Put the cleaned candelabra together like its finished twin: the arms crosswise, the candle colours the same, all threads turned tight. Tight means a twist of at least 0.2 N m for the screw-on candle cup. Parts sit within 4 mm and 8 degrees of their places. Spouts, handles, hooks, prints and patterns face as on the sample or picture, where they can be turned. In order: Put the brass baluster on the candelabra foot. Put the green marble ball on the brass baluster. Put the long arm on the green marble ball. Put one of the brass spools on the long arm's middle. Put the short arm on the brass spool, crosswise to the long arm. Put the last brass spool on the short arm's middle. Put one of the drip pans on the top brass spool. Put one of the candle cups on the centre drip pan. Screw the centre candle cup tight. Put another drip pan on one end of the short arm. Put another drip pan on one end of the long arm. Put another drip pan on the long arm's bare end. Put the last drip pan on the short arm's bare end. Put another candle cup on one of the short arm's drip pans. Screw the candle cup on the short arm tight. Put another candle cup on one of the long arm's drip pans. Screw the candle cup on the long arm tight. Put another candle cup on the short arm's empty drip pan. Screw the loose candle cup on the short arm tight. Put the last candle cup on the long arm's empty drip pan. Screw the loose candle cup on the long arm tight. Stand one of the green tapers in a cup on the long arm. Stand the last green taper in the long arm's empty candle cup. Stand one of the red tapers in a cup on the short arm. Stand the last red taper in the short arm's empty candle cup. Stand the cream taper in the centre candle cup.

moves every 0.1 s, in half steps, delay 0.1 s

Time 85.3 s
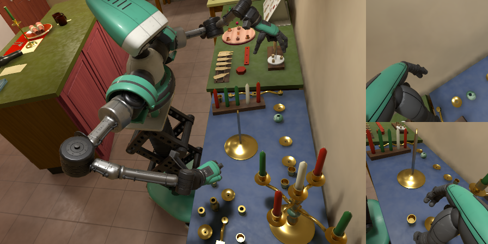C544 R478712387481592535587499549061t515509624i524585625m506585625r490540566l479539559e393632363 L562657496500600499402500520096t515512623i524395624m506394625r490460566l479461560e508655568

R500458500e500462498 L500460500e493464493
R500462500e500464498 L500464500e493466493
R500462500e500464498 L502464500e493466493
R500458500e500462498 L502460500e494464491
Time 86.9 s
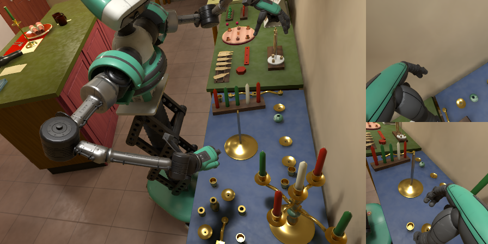C544 R478691387480591536587500549061t515509624i524585625m506585625r490540566l479539559e393610362 L562637496499600499402499520096t515512623i524395624m506394625r490460566l479461560e504637562

R529496482506530501500
R538512475509538503500
R540530474509540503500
R538542475509540503500
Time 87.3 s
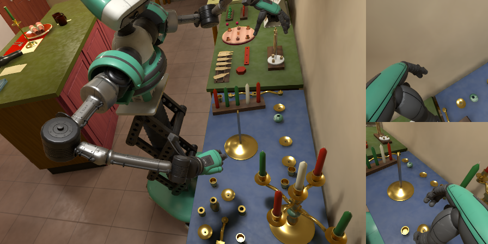C544 R484692384486589543595500531061t515509624i524585625m506585625r490540566l479539559e394610362 L562637496499600499402499520096t515512623i524395624m506394625r490460566l479461560e504636562

R536544475506540501500
R535544477506540501500
R535544479508540499500
R535544479508540499500
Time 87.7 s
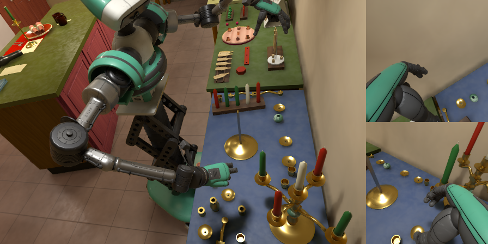C544 R492701379498587550600500503061t515509624i524585625m506585625r490540566l479539559e397614360 L562637496499600499402499520096t515512623i524395624m506394625r490460566l479461560e504636562

R533546478508540499500
R533548478508540499500
R529546480506536499500
R522534488504526499500
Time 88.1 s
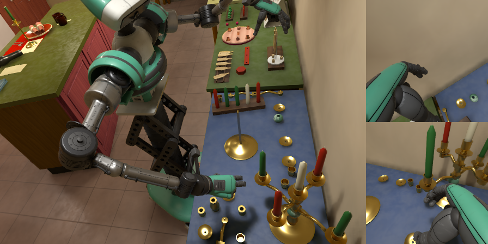C544 R499711375513584553597500476061t515509624i524585625m506585625r490540566l479539559e401619359 L562637496499600499402499520096t515512623i524395624m506394625r490460566l479461560e504636562

R513518494502516498500
R507510495502510498500
R506508497502510498500
R508510497500510500500
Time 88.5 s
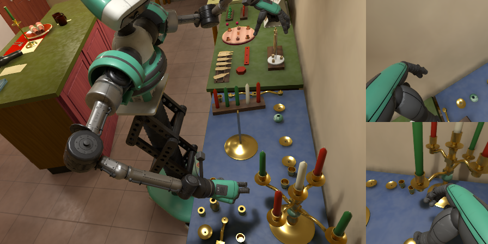C544 R502715374520583553594500465061t515509624i524585625m506585625r490540566l479539559e404622359 L562637496499600499402499520096t515512623i524395624m506394625r490460566l479461560e504636562

R508510497500508500500
R509508496500508500500
R508508499502506500500
R508510499502508500500
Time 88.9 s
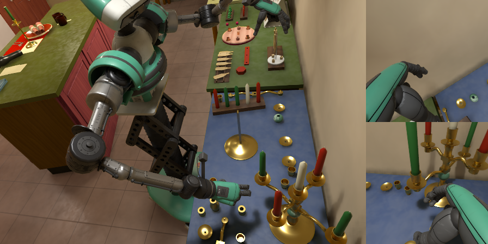C544 R504717373523582552591500460061t515509624i524585625m506585625r490540566l479539559e405624359 L562637496499600499402499520096t515512623i524395624m506394625r490460566l479461560e504636562

R511518496502514498500
R517528491504522497500
R518538489505528495500e495552507 Le498504498
R516550487507532495500e492564512
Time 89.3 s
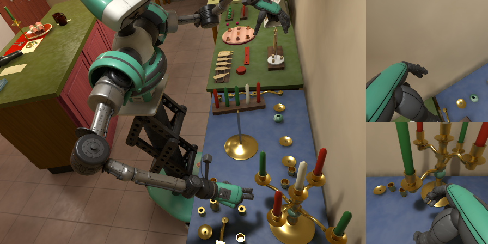C544 R507721372529581550586501450061t515509624i524585625m506585625r490540566l479539559e407627359 L562637496499600499402499520096t515512623i524395624m506394625r490460566l479461560e504637562

R517552483507538493500
R505564485505536495500
R500530490
hold
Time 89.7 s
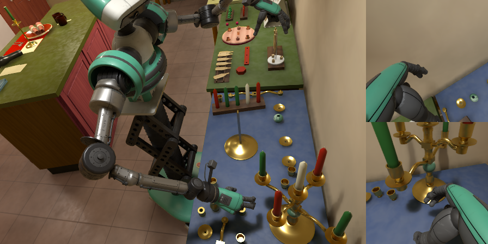C544 R509729369541579546575500434061t515509624i524585625m506585625r490540566l479539559e406638361 L562637496499600499402499520096t515512623i524395624m506394625r490460566l479461560e504637562

hold
hold
hold
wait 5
R486478503497508505500
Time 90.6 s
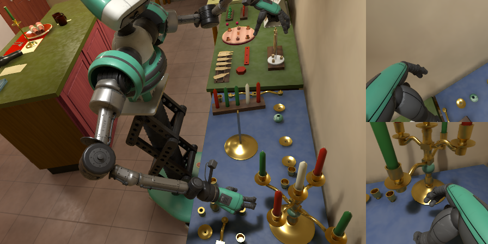C544 R509729369541579546575499434061t515509624i524585625m506585625r490540566l479539559e406638361 L562637496499600499402499520096t515512623i524395624m506394625r490460566l479461560e504637562

R467460506493516507500
R439464511490522512500
R416486517488526514500
R408502517489526516500
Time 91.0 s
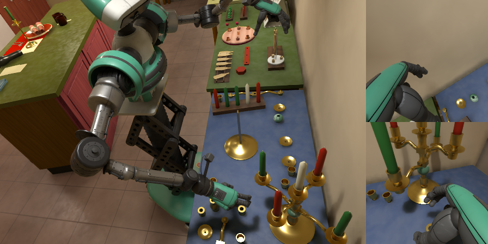C544 R503724370542582539568500427061t515509624i524585625m506585625r490540566l479539559e405627359 L562637496499600499402499520096t515512623i524395624m506394625r490460566l479461560e504637562

R411510514490526514500
R435516510492520512500e510474498 Le500500500
R463518507496512509500e524486498 Le500500500
R481518506497506507500e534492496
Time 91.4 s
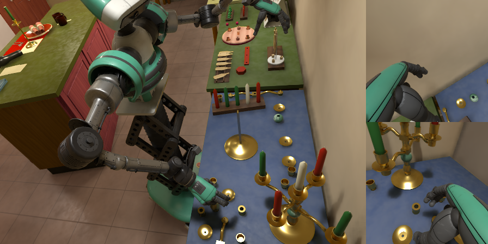C544 R487725372539588525555500416061t515509624i524585625m506585625r490540566l479539559e405618359 L562637496499600499402499520096t515512623i524395624m506394625r490460566l479461560e504637562

R487516506499506504500e534492498 Le500502500
R487516506499506504500e540490499 Le500502498
R485514505499506504500e549486499
R485514505499504504500e549488501
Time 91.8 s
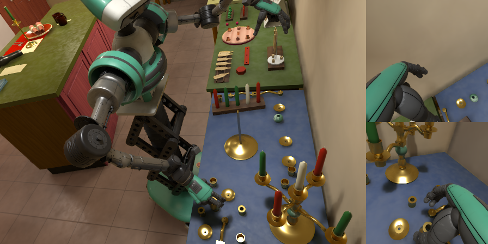C544 R483728373537590522550500413061t515509624i524585625m506585625r490540566l479539559e412616358 L562637496499600499402499520096t515512623i524395624m506394625r490460566l479461560e504637562

R491510506e533494502
hold
hold
hold
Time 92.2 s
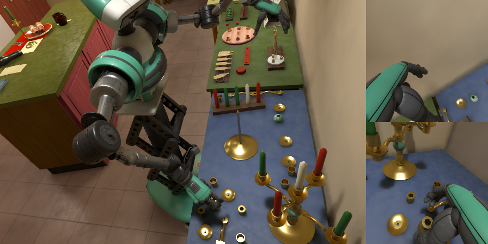C544 R481730373536591520548500412061t515509624i524585625m506585625r490540566l479539559e418615359 L562637496499600499402499520096t515512623i524395624m506394625r490460566l479461560e504637562

hold
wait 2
R498502500
hold
hold
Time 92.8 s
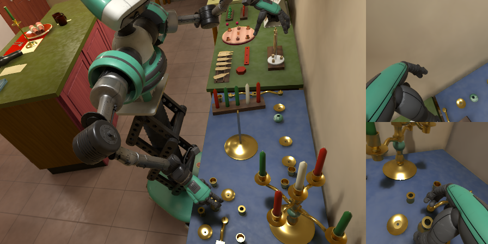C544 R481730373536591520548500413061t515509624i524585625m506585625r490540566l479539559e418614359 L562637496499600499402499520096t515512623i524395624m506394625r490460566l479461560e504637562

hold
R500506498t500505500i500496500m500495500e487514498
R497514496i500495500e473526497
R495520495t500505500i500495500m500495500e477530498 Le500502500
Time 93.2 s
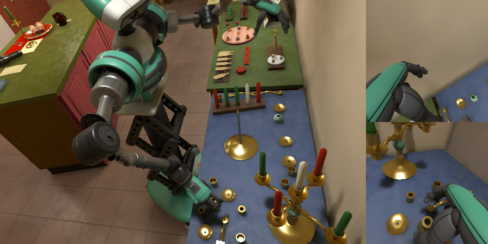C544 R481731373536591520548500412057t515511624i524583625m506583625r490540566l479539559e417615358 L562637496499600499402499520096t515512623i524395624m506394625r490460566l479461560e504637562

R493520495498500500500t500504500i500495500m500495500e490522500
R487512476494504501500t500504500i500495500m500495500e456526502 Le498494502
R487514474t500504500i500495500m500495500e404556509
R497528492500500500500t500504500i500495500m500495500e381594526
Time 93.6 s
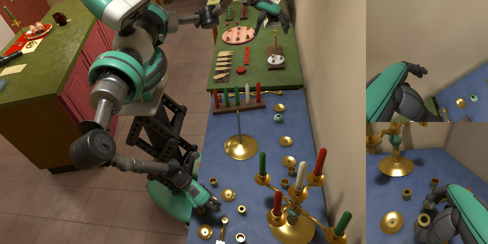C544 R479735370535592518547499412046t515516624i524577625m506576625r490540566l479539559e412621358 L562637496499600499402499520096t515512623i524395624m506394625r490460566l479461560e504637562

R499554506t500504500i500495500m500495500e403616538
R508566513502498498500t500504500i500495500m500495500e438612542
R501568506t500504500i500495500m500495500
R500548498t500504500i500495500m500495500
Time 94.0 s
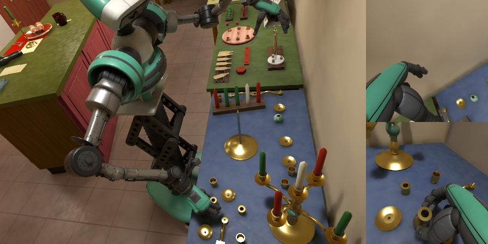C544 R479745371535592519548500412036t515520624i524571625m506570625r490540566l479539559e393640365 L562637496499600499402499520096t515512623i524395624m506394625r490460566l479461560e504637562

R500526498t499500500i500495500m500495500
Ri500495500m500499500
Rt499512498i499496499m500496498
R498502498t501524494i499492497m500492496r500500497l500500498
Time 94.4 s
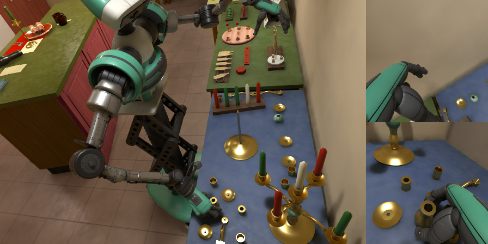C544 R479750372535592519548500412034t516517625i524566626m506567626r490540566l479539559e391647368 L562637496499600499402499520096t515512623i524395624m506394625r490460566l479461560e504637562

Rt502533490i498488496m499488495
Rt502531491r500500497l501500497
Ri498486496m499487495r500500497
Rl501501498
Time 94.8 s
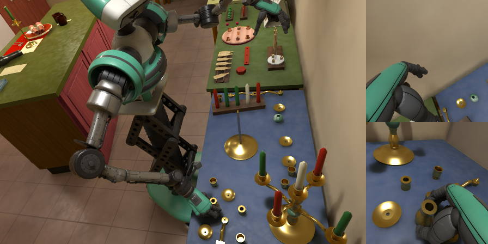C544 R479750372535592519548500412031t516521624i523567625m505566625r490540563l479539556e391647368 L562637496499600499402499520096t515512623i524395624m506394625r490460566l479461560e504637562

Rr500500497l500501498
R500498500
R500494500r500501497l500500498
R500482502500498500500
R502466502500494500500r500501498l500501498
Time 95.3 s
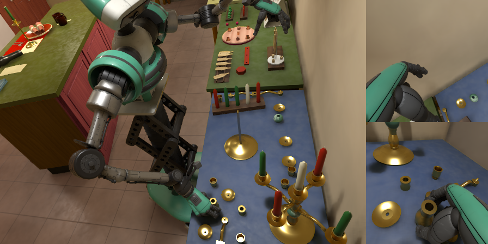C544 R478750371535592519548500412031t516521624i523567625m505567625r490540559l479540553e391647368 L562637496499600499402499520096t515512623i524395624m506394625r490460566l479461560e504637562

R505444505500488500500
R508424511500480500500
R521414529500472500500r499501499l500501499
R533416545502468502500
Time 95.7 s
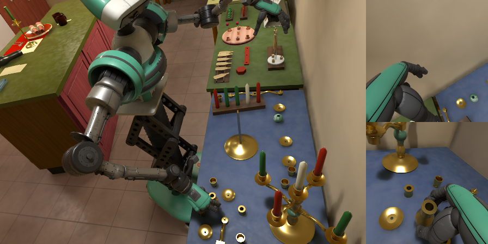C544 R479738372534592521556499417031t515521624i523567625m505567625r490541557l478541552e397633362 L562637495499600499402499520096t515512623i524395624m506394625r490460566l479461560e504637562

R545428557502468502500
R554438563500468500500r500502499
R558450571500468500500
R558452571500468500500e565464513
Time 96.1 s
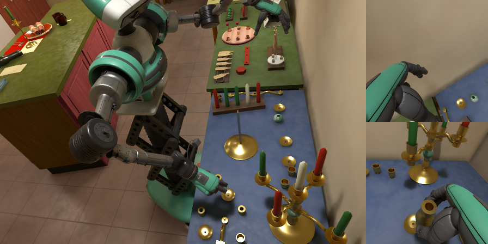C544 R489724383528592529573499431031t515521624i523567625m505567625r490543556l478542551e416613359 L563637496499600499402499520096t515512623i524395624m506394625r490460566l479461560e504637562

R552454564500470500500e575450519
R544454553500474500500e569444524
R526468532500484500500e540462517
hold
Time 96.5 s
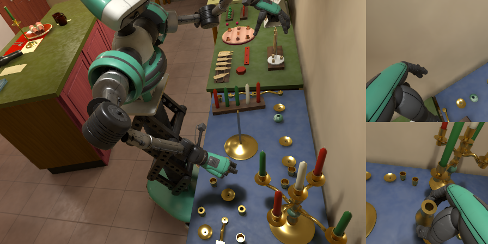C544 R499716395522592533585500447031t515521624i523567625m505567625r490543556l478542551e430604362 L562637496499600499402499520096t515512623i524395624m506394625r490460566l479461560e504637562

hold
hold
hold
hold
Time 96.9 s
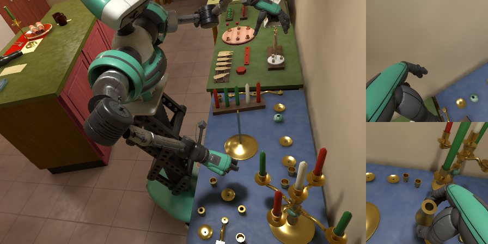C544 R499715395521592534585499448031t515521624i523567625m505567625r490543556l478542551e431602362 L562637495499600499402499520096t515512623i524395624m506394625r490460566l479461560e504637562

hold
R502496502
hold
R502496500
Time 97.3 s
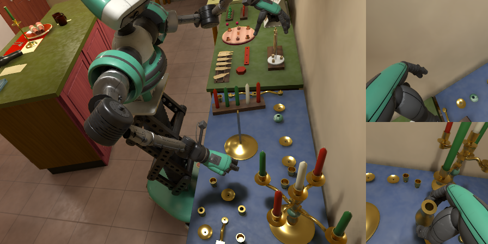C544 R500715396521592534585499448031t515521624i523567625m505567625r490543556l478542551e431602362 L562637496499600499402499520096t515512623i524395624m506394625r490460566l479461560e504637562

hold
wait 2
R496478513500486500500e504474509
R494460523500472500500e503454516
R494448532500464500500e497444519
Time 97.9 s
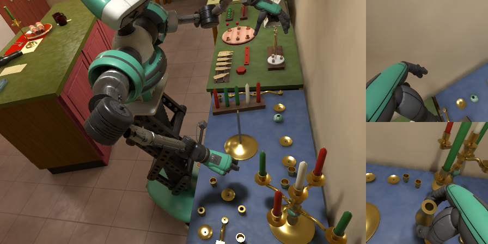C544 R500714396520592535587500450031t515521624i523567625m505567625r490543556l478542551e432600363 L562637495499600499402499520096t515512623i524395624m506394625r490460566l479461560e504637562

R494448532500462502500e489450516
R492448534500462502500e482458513
R494446532500462500500t504529491i498485495e473468509
R494448532502462500500
